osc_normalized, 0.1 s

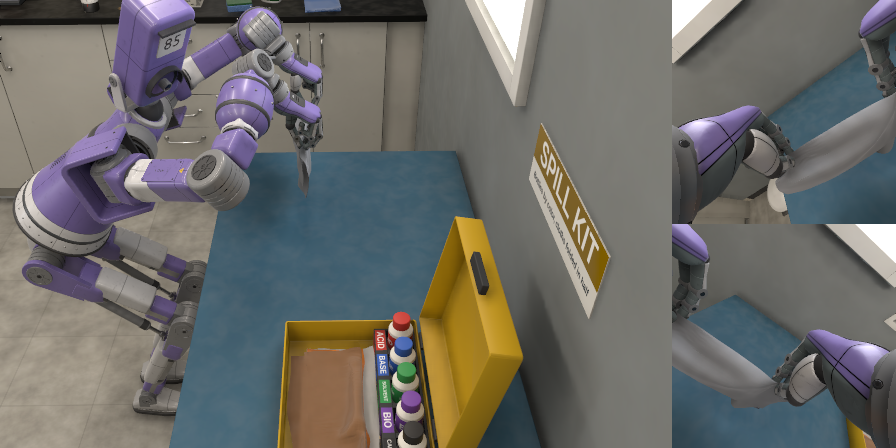R 507 -75 1021, 0 0 -100, 100 0 0, 0, tips 14 36 123, 25 47 124, 5 50 123, -10 43 56. L 508 106 1021, 0 0 -100, -100 1 0, 0, tips 19 -40 123, 23 -54 124, 7 -48 126, -10 -44 55. Base. Camera 569 -1416 1838, 1 78 -62, 100 -1 0

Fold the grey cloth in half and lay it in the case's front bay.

[0.000, 0.000, 0.000, 0.000, 0.000, 0.000, 1.00, 0.000, 0.000, 0.000, 0.000, 0.000, 0.000, 0.000, 0.000, 0.000, 0.000, 0.000, 0.000, 0.000, 0.000, 0.000, 0.000, 0.000, 0.000, 1.00, 0.000, 0.000, 0.000, 0.000, 0.000, 0.000, 0.000, 0.000, 0.000, 0.000, 0.000, 0.000, -0.007, -0.073, 0.000]
